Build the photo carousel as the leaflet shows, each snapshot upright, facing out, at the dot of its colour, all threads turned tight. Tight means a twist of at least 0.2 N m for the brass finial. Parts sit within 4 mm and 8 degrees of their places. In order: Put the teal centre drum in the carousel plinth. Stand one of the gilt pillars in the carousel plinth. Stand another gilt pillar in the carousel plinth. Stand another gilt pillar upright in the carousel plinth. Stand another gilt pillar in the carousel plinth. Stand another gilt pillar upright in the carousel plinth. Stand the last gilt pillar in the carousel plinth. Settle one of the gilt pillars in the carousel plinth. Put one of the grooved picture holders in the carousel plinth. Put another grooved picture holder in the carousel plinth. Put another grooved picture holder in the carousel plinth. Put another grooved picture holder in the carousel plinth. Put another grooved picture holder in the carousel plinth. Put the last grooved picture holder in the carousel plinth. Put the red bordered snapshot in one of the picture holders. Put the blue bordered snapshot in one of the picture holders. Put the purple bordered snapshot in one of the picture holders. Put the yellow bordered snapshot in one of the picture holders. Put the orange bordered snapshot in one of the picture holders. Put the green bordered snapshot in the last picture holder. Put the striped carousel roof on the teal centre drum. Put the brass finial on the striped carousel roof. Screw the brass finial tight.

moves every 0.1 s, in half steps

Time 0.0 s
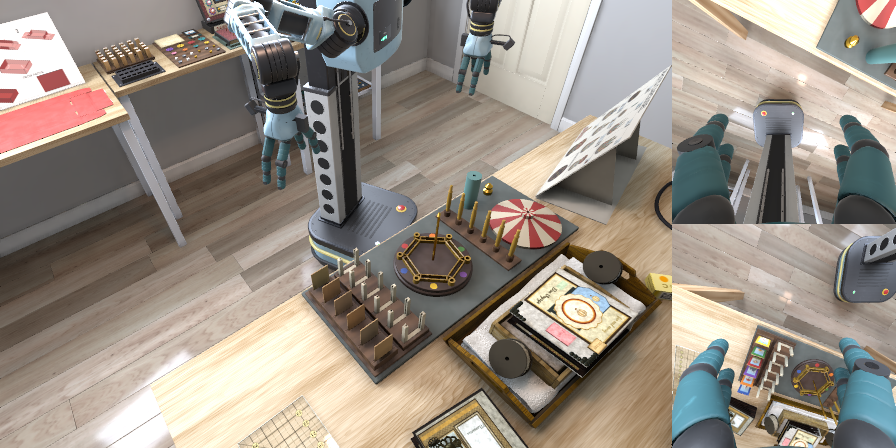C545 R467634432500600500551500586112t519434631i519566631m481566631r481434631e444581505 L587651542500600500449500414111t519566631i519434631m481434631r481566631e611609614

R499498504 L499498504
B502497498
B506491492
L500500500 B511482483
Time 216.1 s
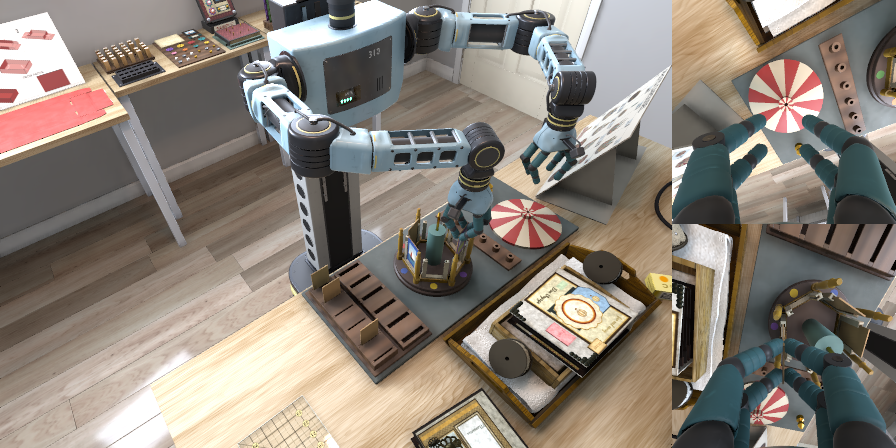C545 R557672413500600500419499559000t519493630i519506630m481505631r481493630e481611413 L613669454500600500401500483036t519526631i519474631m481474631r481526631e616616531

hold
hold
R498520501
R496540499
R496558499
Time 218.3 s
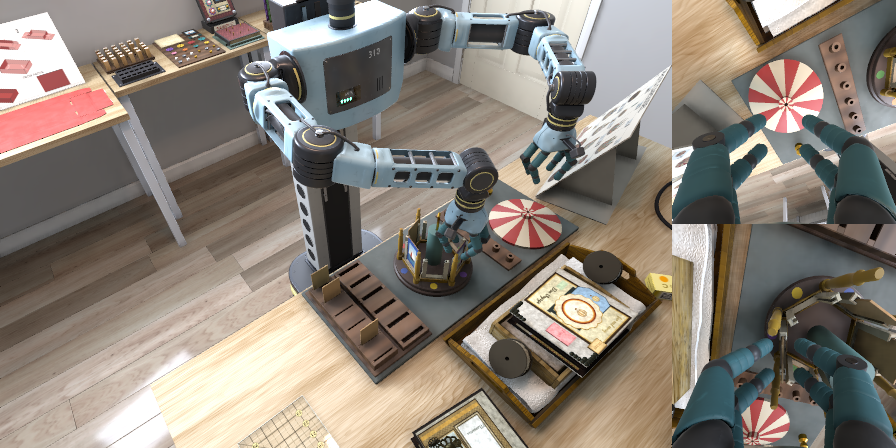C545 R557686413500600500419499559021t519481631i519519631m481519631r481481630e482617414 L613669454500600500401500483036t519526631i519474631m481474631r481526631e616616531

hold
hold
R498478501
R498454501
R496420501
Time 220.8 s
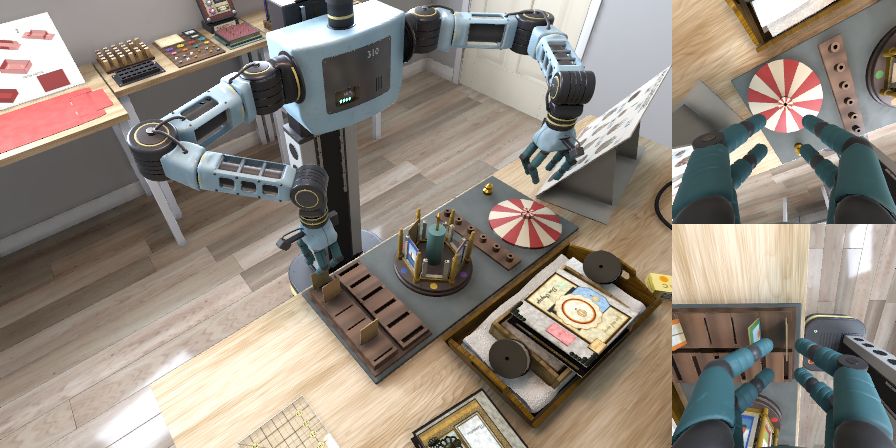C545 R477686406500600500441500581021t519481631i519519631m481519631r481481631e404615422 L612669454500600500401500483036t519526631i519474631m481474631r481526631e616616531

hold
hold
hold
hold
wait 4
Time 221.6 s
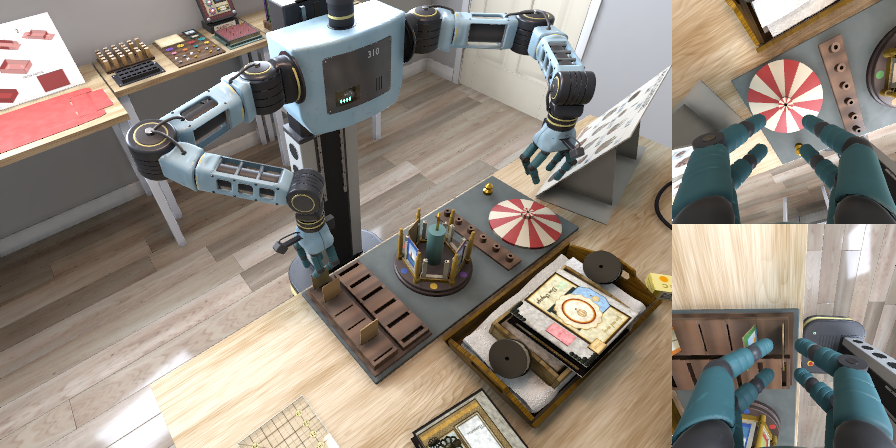C545 R476687405500600500441500581021t519481631i519519631m481519631r481481631e403615423 L613669454500600500401500483036t519526631i519474631m481474631r481526631e616616531

R501500502
hold
R501500502
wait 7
R500510500t500504500i500496500m500495500r500504500
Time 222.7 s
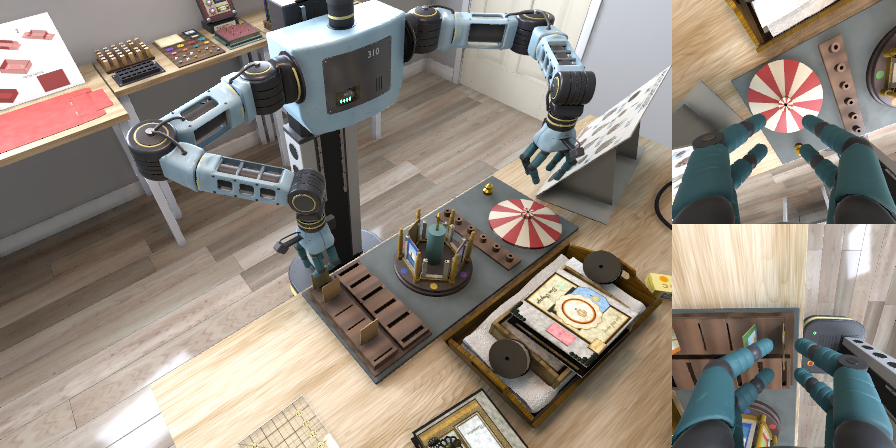C545 R476687406500600500441500581021t519481631i519519631m481519631r481481631e403615422 L613669454500600500401500483036t519526631i519474631m481474631r481526631e616616531

R500522500
R500530500t500504500i500496500m500495500
R498530501t500504500i500496500m500495500r500504500
R498520501t500504500i500496500m500495500
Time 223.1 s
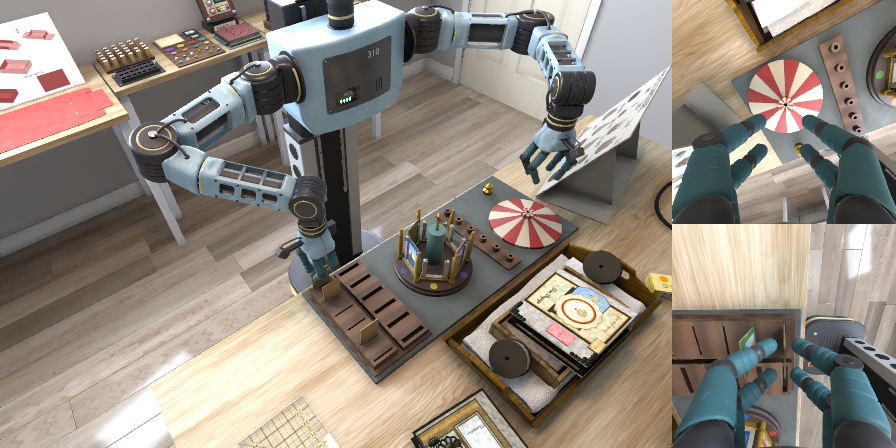C545 R476692405500600500441500581013t519486631i519515631m481514631r481485630e404616422 L613669454500600500401500483036t519526631i519474631m481474631r481526631e616616531

Rt500504500i500496500m500495500r500504500
R500502502t500504500i500496500m500495500r500504500
Rt500504500i500496500m500495500
Rt500504500i500496500m500495500r500504500
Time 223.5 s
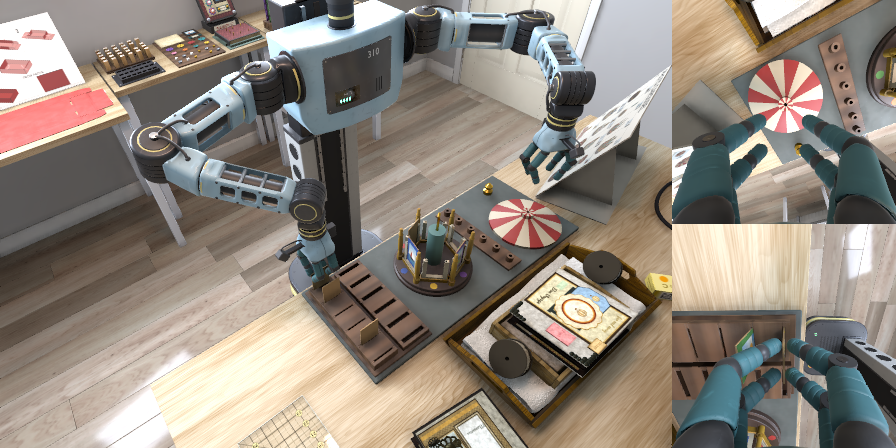C545 R476693405500600500441500581003t519491631i519510631m481508631r481489631e404616421 L613669454500600500401500483036t519526631i519474631m481474631r481526631e616616531

R500498502t500504500i500496500m500496500
Rt500499500i500496500m500500499r500504500
Rt500499500i500501500m500500499r500504500
Rt500504498i500496498m500494497r500503498
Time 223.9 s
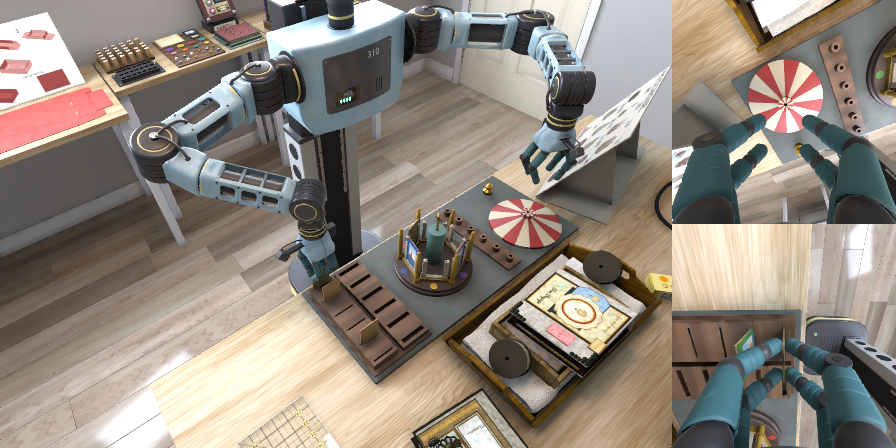C545 R476693405500600500441500581001t519491631i519508631m481508631r481492631e404616422 L613669454500600500401500483036t519526631i519474631m481474631r481526631e616616531

Rt500510496i500490495m500486494r500509495
R500494502t500513494i500482491m500479490r500516491
R500488502t500512494i500481490m500480489r500518490
R500482502m500480490r500517491
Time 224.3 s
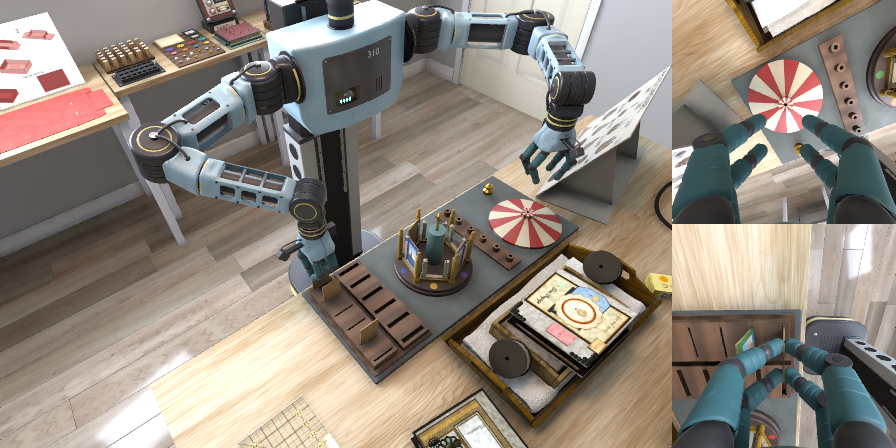C545 R476692405500600500441500581000t519494630i519506630m481506631r481493630e404616422 L613669454500600500401500483036t519526631i519474631m481474631r481526631e616616531

R500482502i500483491m500481490
R500486502
hold
hold
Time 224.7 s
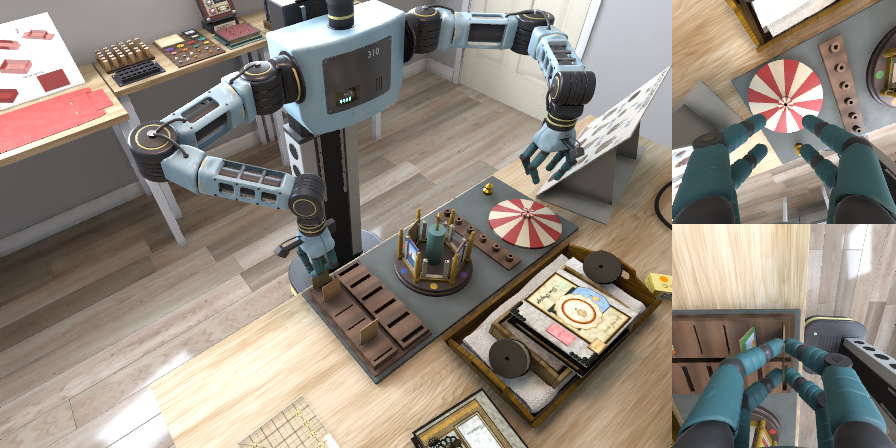C545 R476690405500600500441500581000t519494630i519506630m481505631r481493630e404616422 L613669454500600500401500483036t519526631i519474631m481474631r481526631e616616531

hold
R501478502
R505458503500494500500
R525446508500476500500e514484487
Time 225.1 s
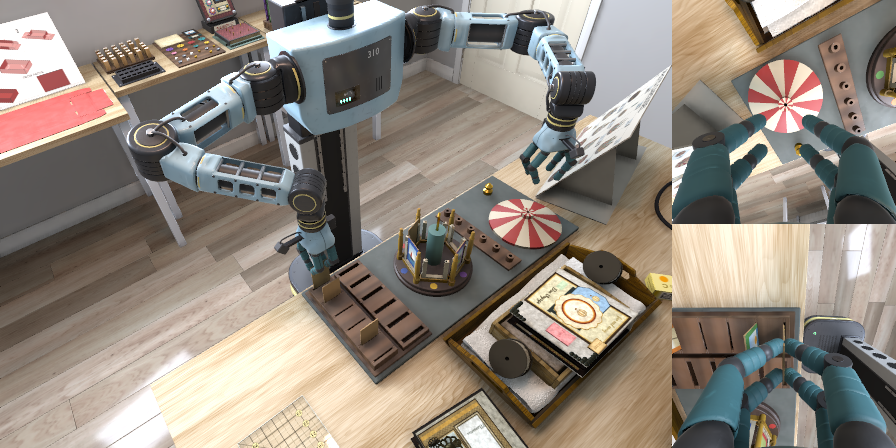C545 R476687405500600500441500581000t519494630i519506630m481505631r481493630e403615422 L613669454500600500401500483036t519526631i519474631m481474631r481526631e616616531

R546450516500452500500e532484471
R569454520500428500500e557484455
R585454522500414500500e574482451
R594452520500404500500
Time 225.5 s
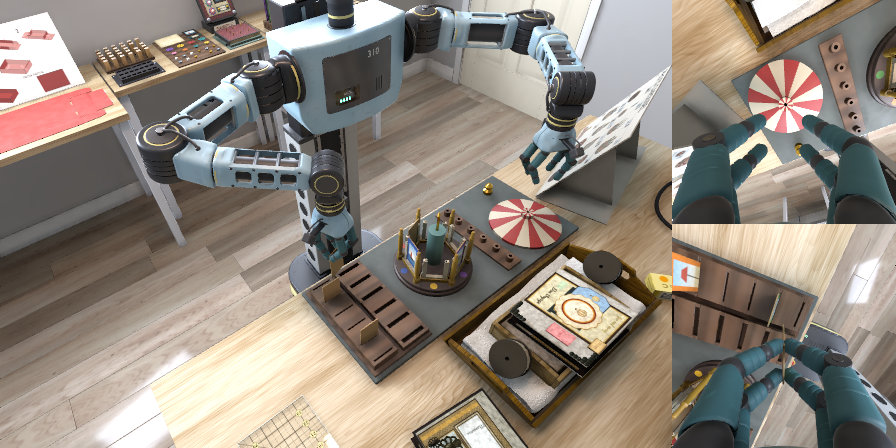C545 R488678408500600500413500549000t519494630i519506630m481505631r481493630e411612416 L613669454500600500401500483036t519526631i519474631m481474631r481526631e616616531

R596450520500402498500
R595450516500400498500
R596450514500400498500
R595452508500400500500
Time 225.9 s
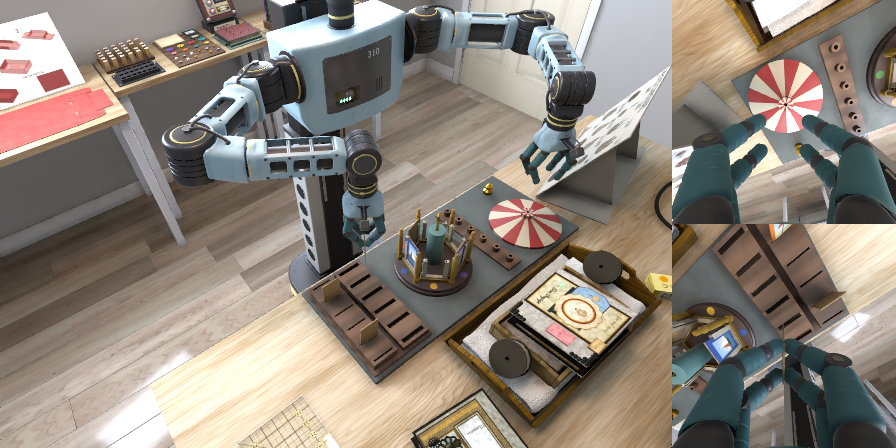C545 R505670411499600500400499492000t519494630i519506630m481505631r481493630e427609409 L613669454500600500401500483036t519526631i519474631m481474631r481526631e616616531

R597452506500402498500e601474478
R597454502500402498500
R596456497500400498500
R595470493499400498500
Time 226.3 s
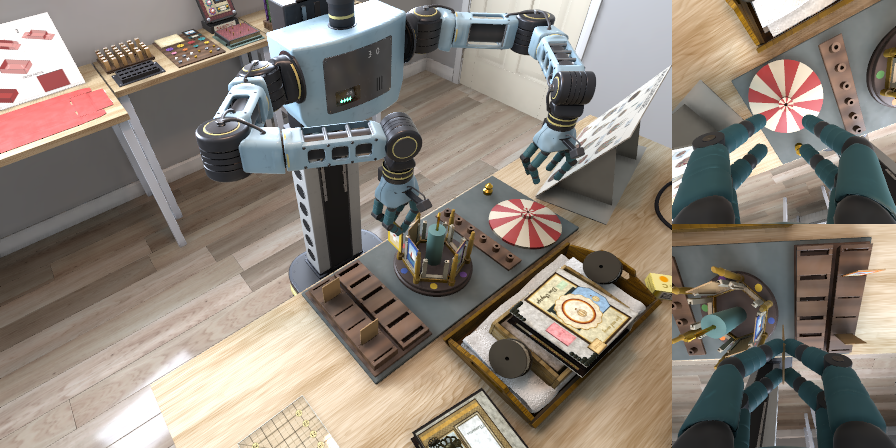C545 R519663411499600501417500444000t519494630i519506630m481505631r481493630e443605406 L613669454500600500401500483036t519526631i519474631m481474631r481526631e616616531

R595484491499400498500
R594498487499404498500
R588506485500408498500
R574520486499422498500
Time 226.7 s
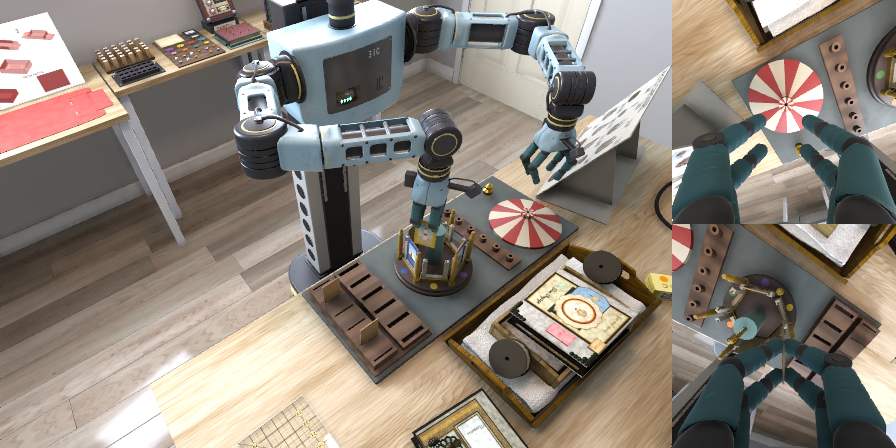C545 R538661409499600501467500406000t519494630i519506630m481505631r481493630e460605406 L613669454500600500401500483036t519526631i519474631m481474631r481526631e616616531

R555534487499440498500
R531546491499464498500
R512552495
R499538498
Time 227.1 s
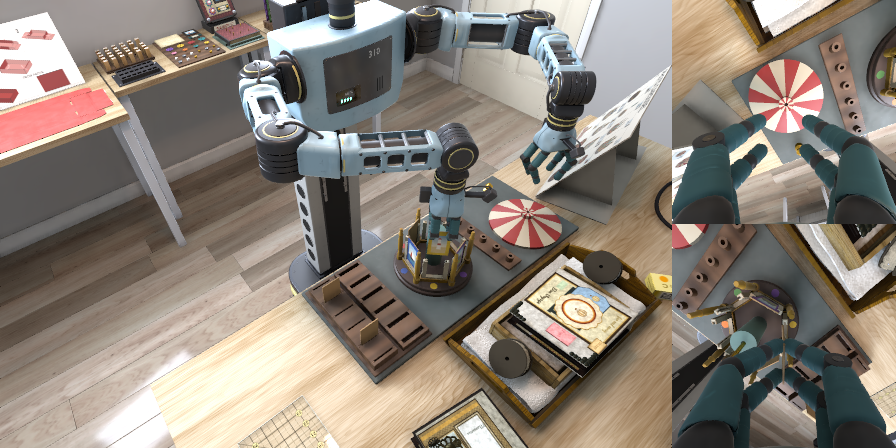C545 R544669407499600500488500401000t519494630i519506630m481505631r481493630e467609408 L613669454500600500401500483036t519526631i519474631m481474631r481526631e616616531

R496520499
Rt500511495m500480489
hold
hold
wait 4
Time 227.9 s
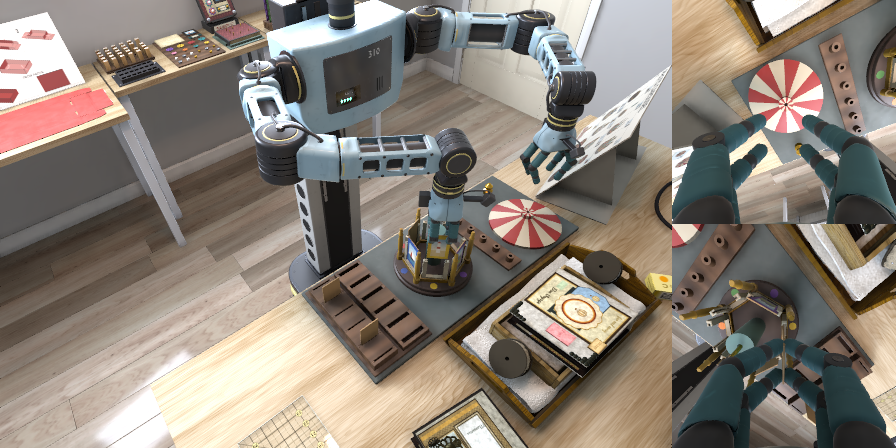C545 R543671407500600500488500401000t519494630i519506630m481505631r481493630e467610408 L613669454500600500401500483036t519526631i519474631m481474631r481526631e616616531

R496500501
hold
hold
R496498501
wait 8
R499500498500498500500
R499502496500496500500
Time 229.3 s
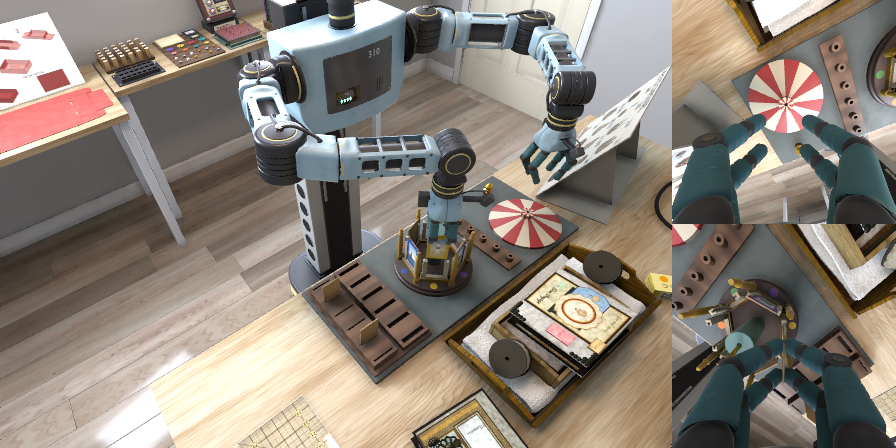C545 R543671407500600500488500401000t519494630i519506630m481505631r481493630e467610407 L613669454500600500401500483036t519526631i519474631m481474631r481526631e616616531

hold
R499504498
R498504500
R498506501
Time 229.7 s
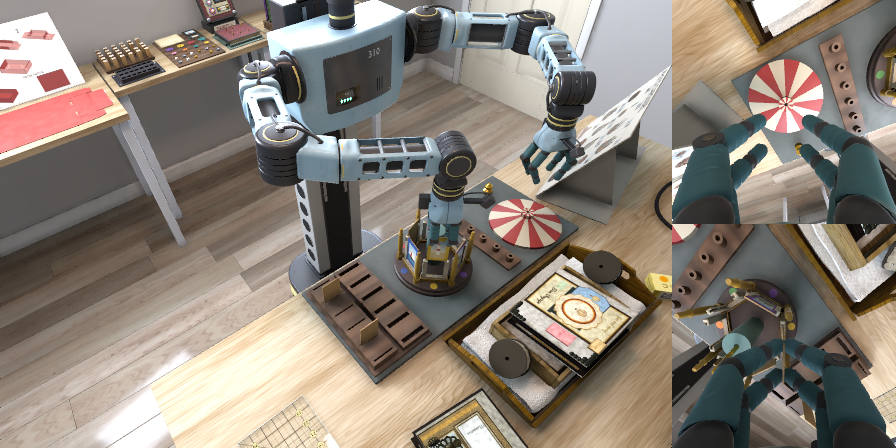C545 R543671406500600500490500401000t519494630i519506630m481505631r481493630e467610407 L613669454500600500401500483036t519526631i519474631m481474631r481526631e616616531

R498506501
R498508501i500482490r500516492
hold
R498504501
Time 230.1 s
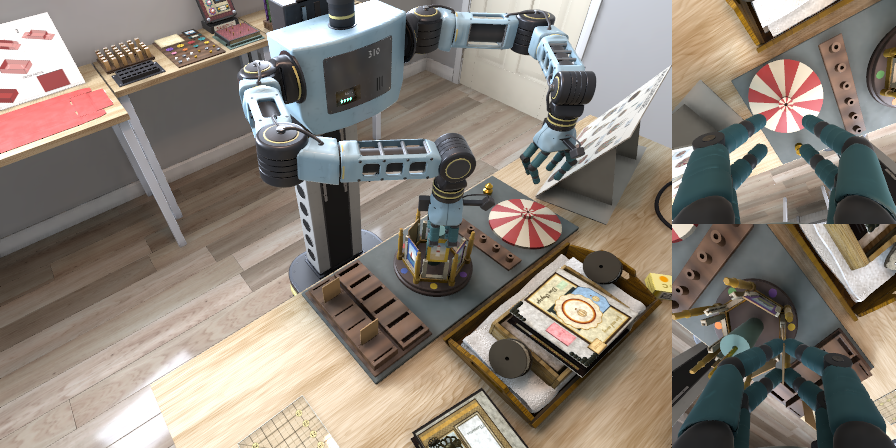C545 R543673406500600500490500401000t519494630i519506630m481505631r481493630e467611407 L613669454500600500401500483036t519526631i519474631m481474631r481526631e616616531

hold
hold
hold
R498518501
R498538501
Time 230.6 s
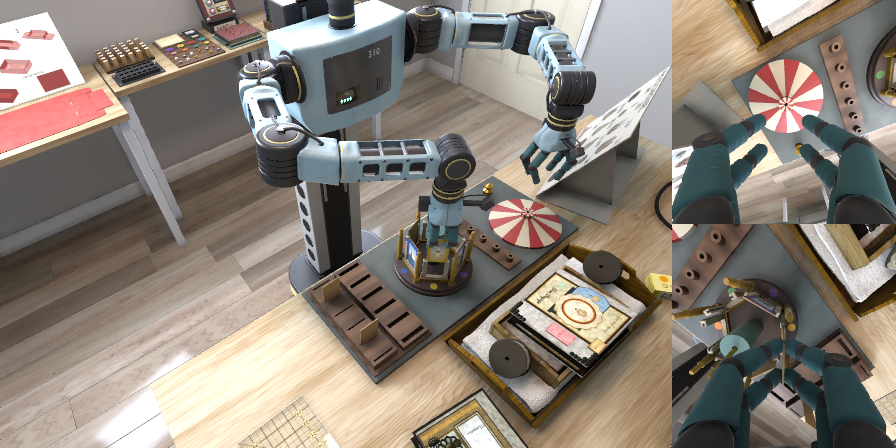C545 R543673406500600500490500401000t519494630i519506630m481505631r481492630e467611407 L613669454500600500401500483036t519526631i519474631m481474631r481526631e616616531

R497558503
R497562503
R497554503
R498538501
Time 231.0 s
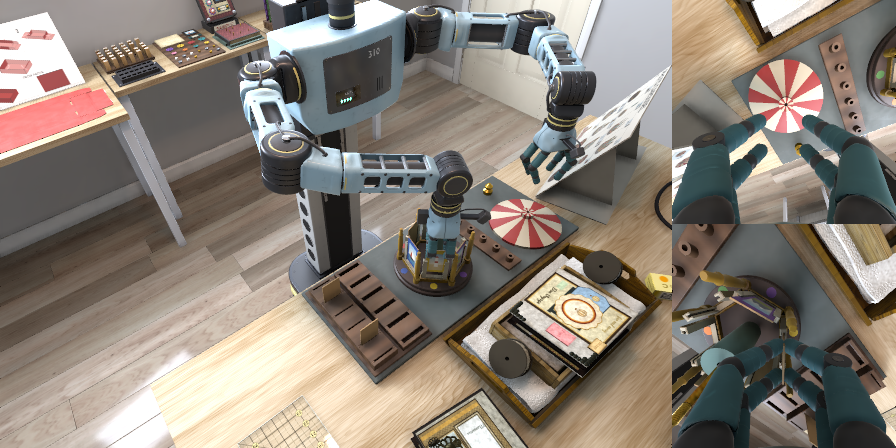C545 R543683407499600500490500401000t519494630i519506630m481505631r481492630e468616408 L613669454500600500401500483036t519526631i519474631m481474631r481526631e616616531

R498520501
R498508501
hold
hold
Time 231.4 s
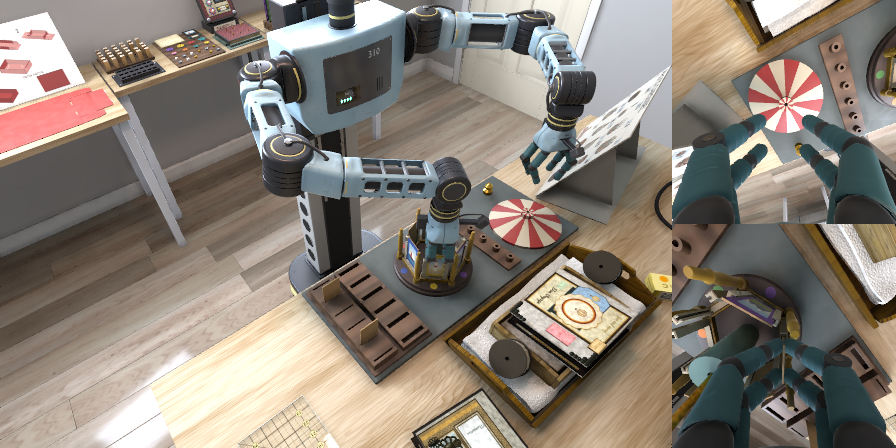C545 R543686407500600500490500401000t519494630i519506630m481505631r481492630e468617408 L613669454500600500401500483036t519526631i519474631m481474631r481526631e616616531

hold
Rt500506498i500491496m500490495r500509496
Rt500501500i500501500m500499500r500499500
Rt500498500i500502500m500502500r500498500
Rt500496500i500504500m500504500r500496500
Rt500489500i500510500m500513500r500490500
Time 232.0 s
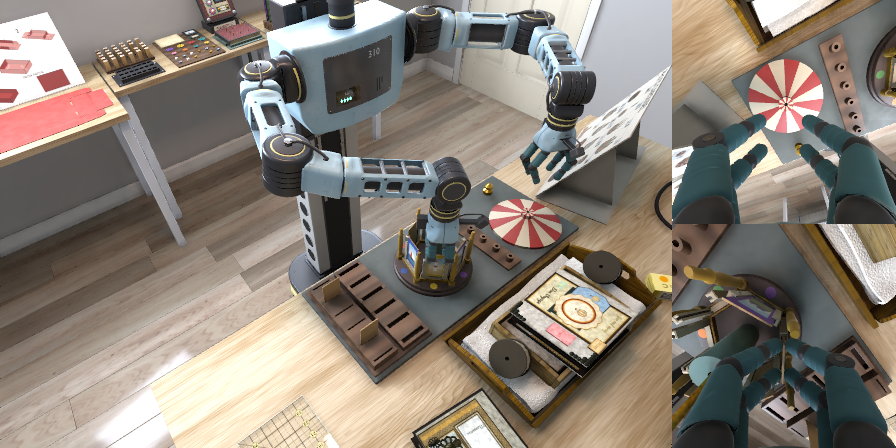C545 R543686407500600500490500401003t519490631i519509631m481508631r481489631e468617408 L613669454500600500401500483036t519526631i519474631m481474631r481526631e616616531

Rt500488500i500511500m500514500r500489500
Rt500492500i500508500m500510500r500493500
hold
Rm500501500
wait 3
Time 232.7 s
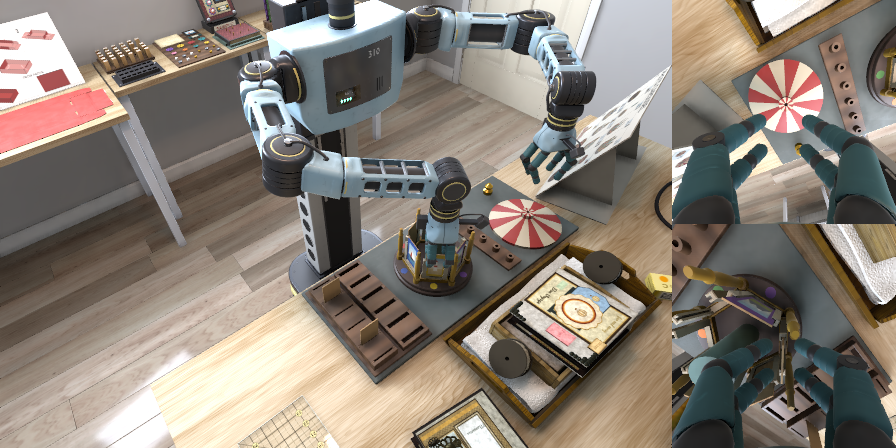C545 R543686407500600500490500401022t519481631i519519631m481519631r481481631e468617408 L613669454500600500401500483036t519526631i519474631m481474631r481526631e616616531

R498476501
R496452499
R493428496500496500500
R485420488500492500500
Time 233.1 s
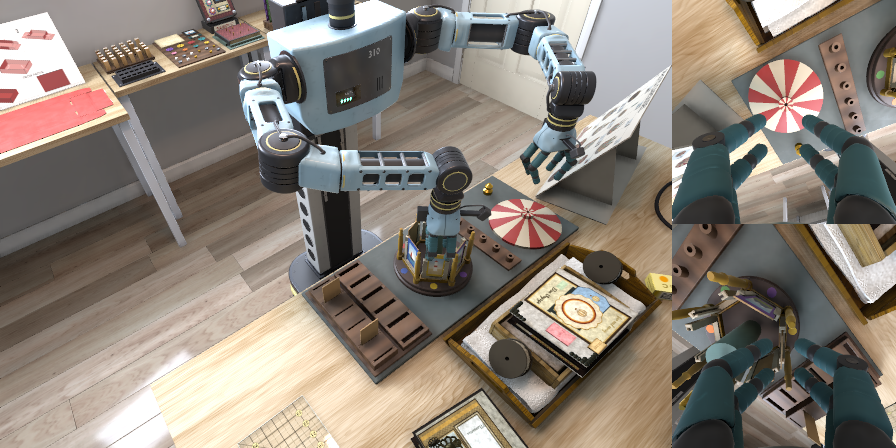C545 R543678406500600500491500400022t519481631i519519631m481519631r481481631e467614408 L613669454500600500401500483036t519526631i519474631m481474631r481526631e616616531

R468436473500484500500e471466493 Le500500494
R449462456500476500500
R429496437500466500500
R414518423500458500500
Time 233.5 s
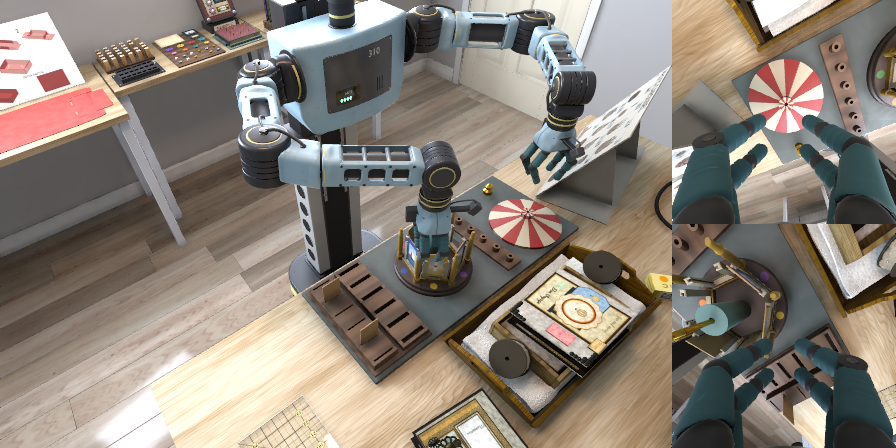C545 R535672398500600500506500400022t519481631i519519631m481519631r481481631e460610406 L613669454500600500401500483036t519526631i519474631m481474631r481526631e616616531

R405532412500452500500
R399538410500450500500
R398540408500450502500
R399538408500450502500
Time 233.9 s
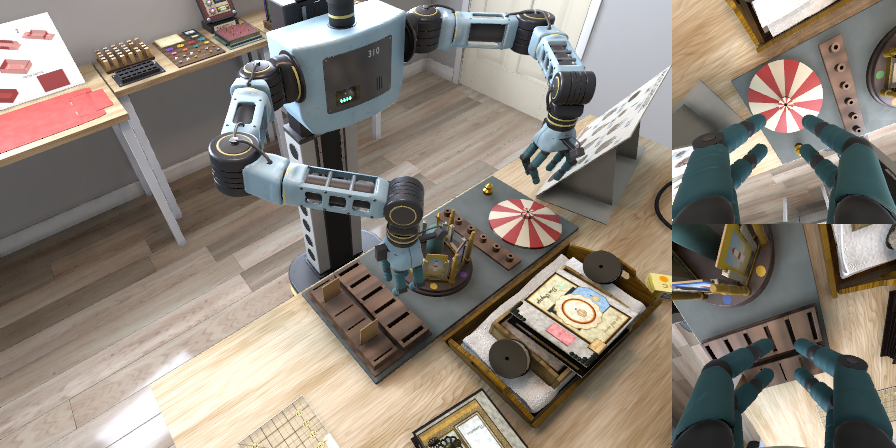C545 R518679383500600500534500406022t519481631i519519631m481519631r481481631e446613405 L613669454500600500401500483036t519526631i519474631m481474631r481526631e616616531

R404536414500452502500
R413534422500456500500
R432534442498466500500
R454532461498478500500
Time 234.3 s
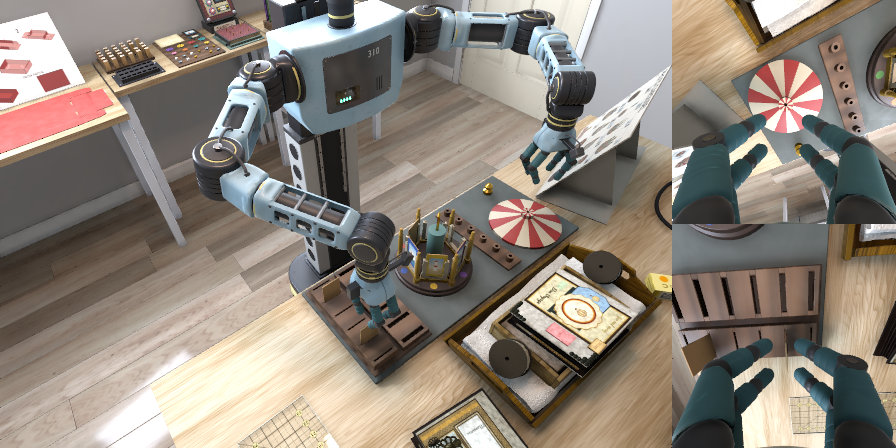C545 R504685370500600501556500417022t519481631i519519631m481519631r481481631e438616406 L613669454500600500401500483036t519526631i519474631m481474631r481526631e616616531

R478522482
hold
R498502500
hold
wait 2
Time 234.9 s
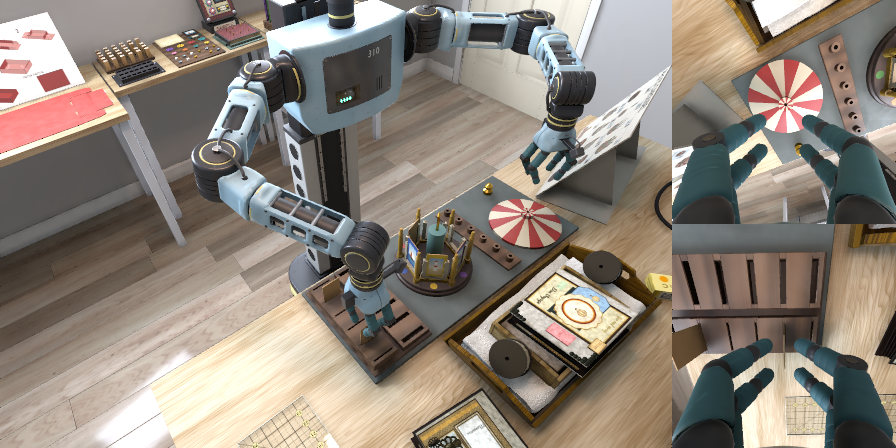C545 R502687368500600500558500419022t519481631i519519631m481519631r481481631e437617406 L613669454500600500401500483036t519526631i519474631m481474631r481526631e616616531

hold
hold
hold
R501498502
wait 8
R499510504t500504500i500496500m500495500r500504500
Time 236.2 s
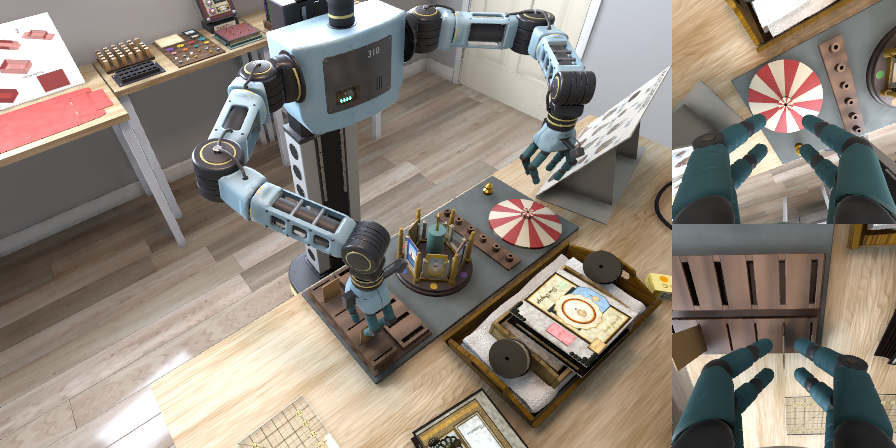C545 R503687368500600500558500419022t519481631i519519631m481519631r481481631e437617406 L613669454500600500401500483036t519526631i519474631m481474631r481526631e616616531

R501524504500498500500
R501532504t500504500i500496500m500495500
R500530502t500504500i500496500m500495500r500504500
R498520501t500504500i500496500m500495500r500504500
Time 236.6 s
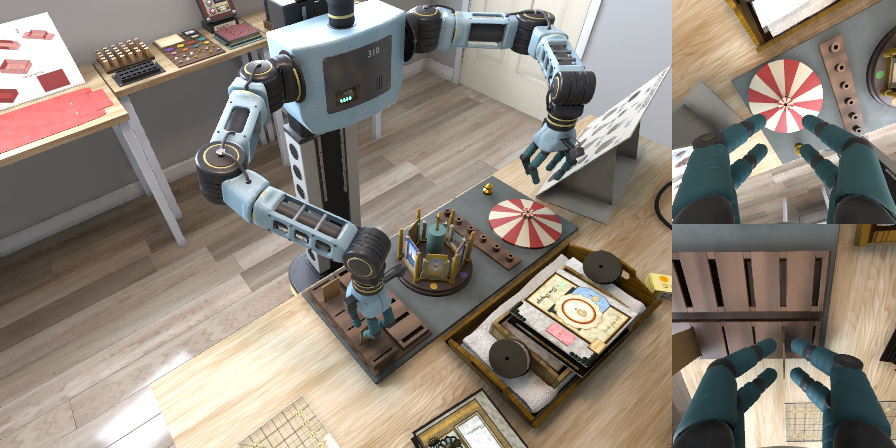C545 R503692368500600500559500419013t519485631i519515631m481514631r481485631e438618406 L613669454500600500401500483036t519526631i519474631m481474631r481526631e616616531

Rt500504500i500496500m500495500r500504500
Rt500504500i500496500m500495500r500504500
Rt500504500i500496500m500495500r500504500
Rt500504500i500496500m500495500r500504500
